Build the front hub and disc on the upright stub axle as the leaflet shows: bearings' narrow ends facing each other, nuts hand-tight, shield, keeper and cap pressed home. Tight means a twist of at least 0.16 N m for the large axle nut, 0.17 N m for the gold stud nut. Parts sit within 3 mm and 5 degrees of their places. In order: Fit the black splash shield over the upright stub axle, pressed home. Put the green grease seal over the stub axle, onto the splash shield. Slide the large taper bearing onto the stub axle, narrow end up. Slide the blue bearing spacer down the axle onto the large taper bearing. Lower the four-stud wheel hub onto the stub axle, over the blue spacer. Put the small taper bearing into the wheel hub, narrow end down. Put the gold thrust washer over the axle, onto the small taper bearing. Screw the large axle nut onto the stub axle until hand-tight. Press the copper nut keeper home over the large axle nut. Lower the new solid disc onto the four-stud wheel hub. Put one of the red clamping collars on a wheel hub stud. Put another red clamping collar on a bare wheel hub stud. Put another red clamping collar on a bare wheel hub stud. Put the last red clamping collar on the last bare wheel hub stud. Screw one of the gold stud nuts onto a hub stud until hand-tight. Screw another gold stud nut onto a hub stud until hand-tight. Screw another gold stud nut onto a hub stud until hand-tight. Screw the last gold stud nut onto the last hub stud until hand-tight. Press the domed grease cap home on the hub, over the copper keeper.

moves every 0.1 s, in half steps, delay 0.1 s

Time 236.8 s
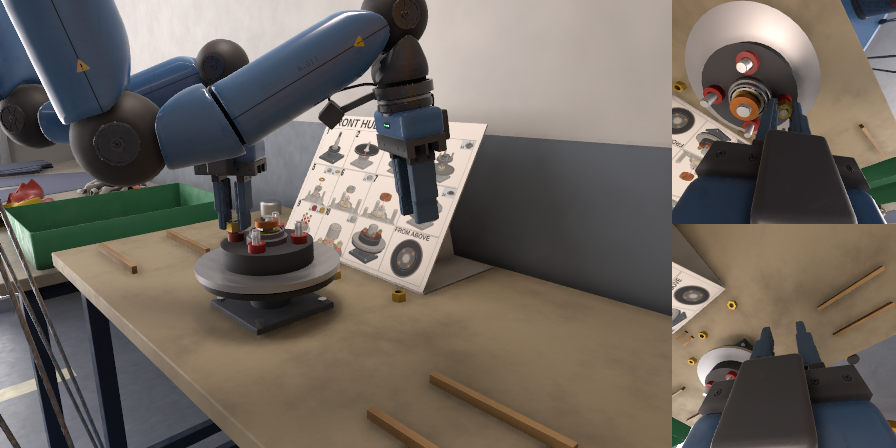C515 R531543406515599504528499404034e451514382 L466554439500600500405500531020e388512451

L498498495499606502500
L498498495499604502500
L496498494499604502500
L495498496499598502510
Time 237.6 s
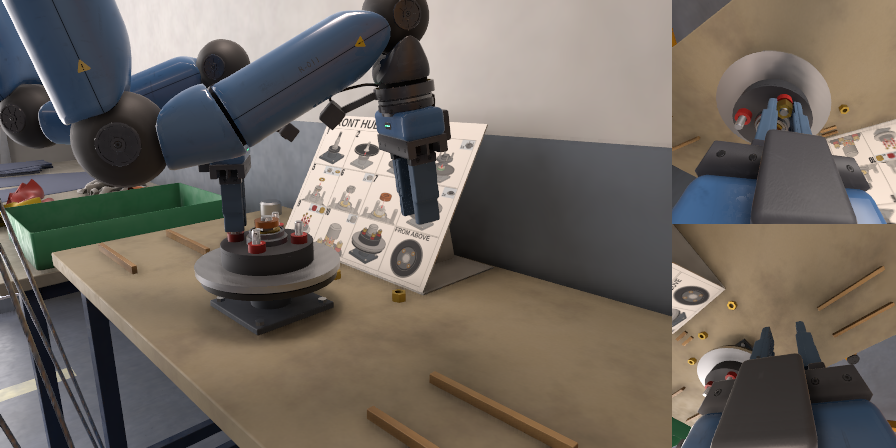C515 R531543405515599504528500404034e451514382 L466554438500600500492500600030e388512451

hold
L500500500500500500500
hold
hold
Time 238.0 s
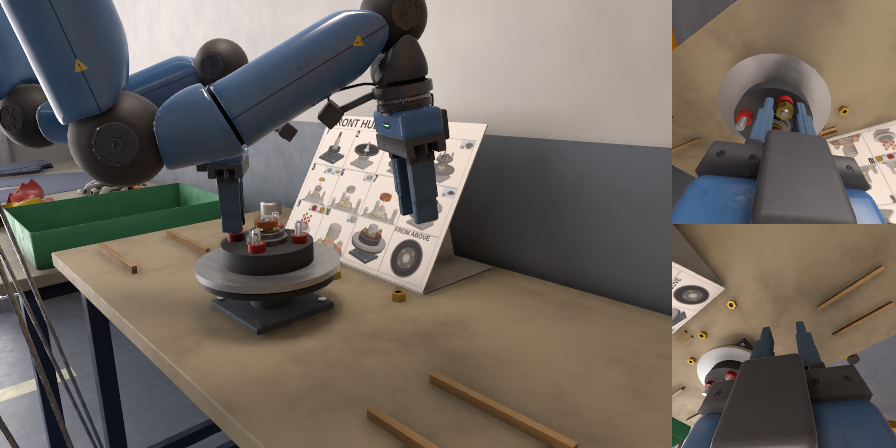C515 R531543405515599504528500404034e451514382 L465554438500600500492500600030e388512451

hold
hold
L500498500
L501498503500492500500
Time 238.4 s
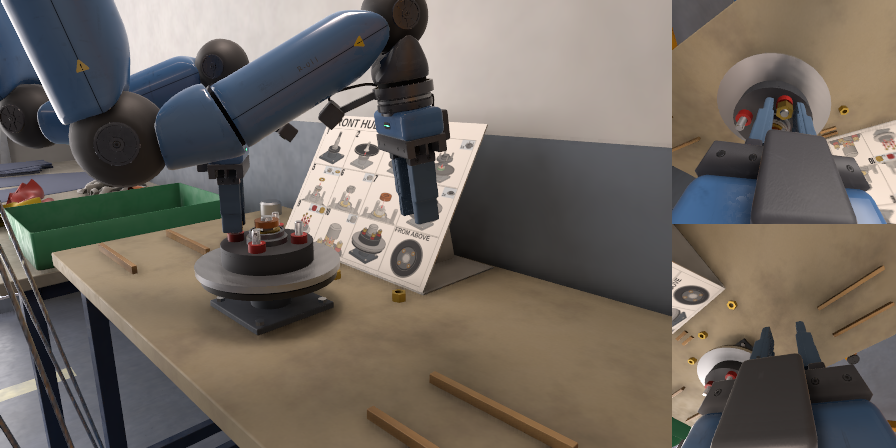C515 R531543405515599504528500404034e451514382 L466554438500600500492500600030e388512451

L501500503500456500500
L500500500500416500500
L500500500500398500500
L500500500500396500500
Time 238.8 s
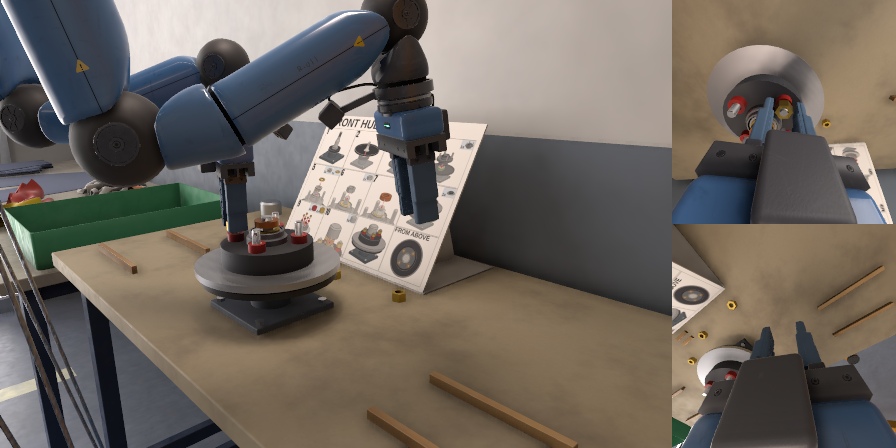C515 R531543405515599504528500404034e451514382 L466554438500600500442500582030e388512451

L500500500500394500500
L500500500500394500500
L500500500500394500500
L500498500500394500500
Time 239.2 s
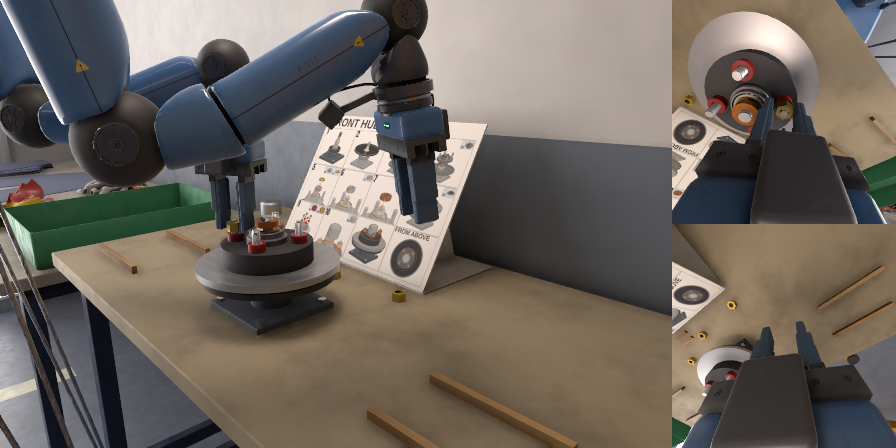C515 R531543405515599504528500404034e451514382 L466554438500600500401500515030e388512451

L500498500502394501500
L498500499502396501500
L498500499500396500500
L500500500500394500500
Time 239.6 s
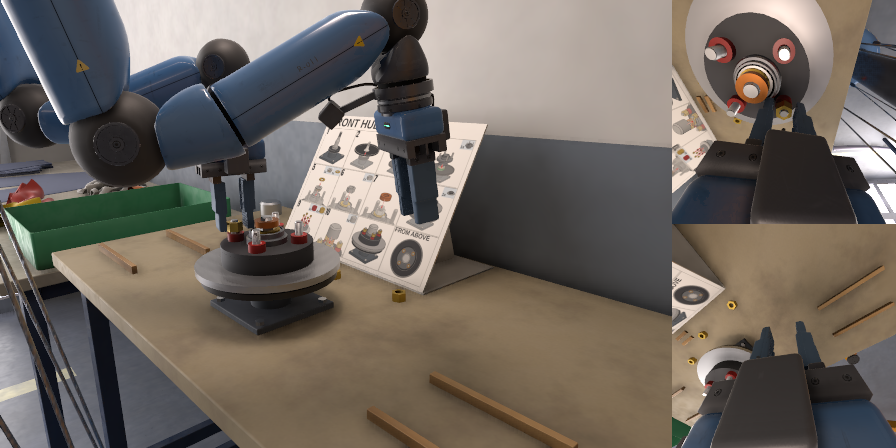C515 R531543405515599504528500404034e451514382 L466554438500600500421500439030e388512451

L500500500500394500500
L500498500500396500500
L500498500500396500500
L500500500500394500500
